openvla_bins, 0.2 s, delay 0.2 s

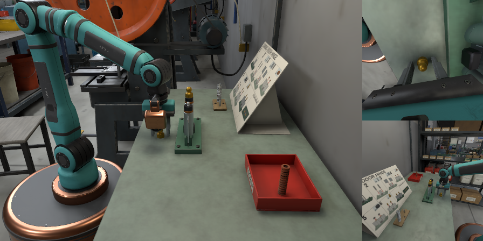R -76 43 1049, 3 91 42, 100 0 -6, 46. Camera 498, -2 -91 -42

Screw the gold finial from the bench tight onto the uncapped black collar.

128 128 128 128 128 128 106
